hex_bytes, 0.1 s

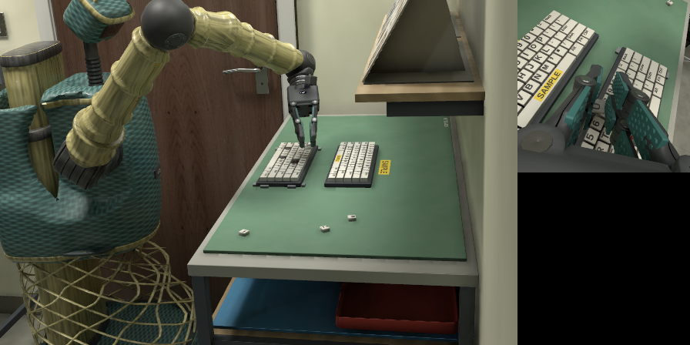R 87 511 1727, 1 64 -77, -100 0 -1, 15. Base. Camera 600, -2 33 94, 100 7 0

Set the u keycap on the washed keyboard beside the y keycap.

7D886E85C76F80186BE9B800800800
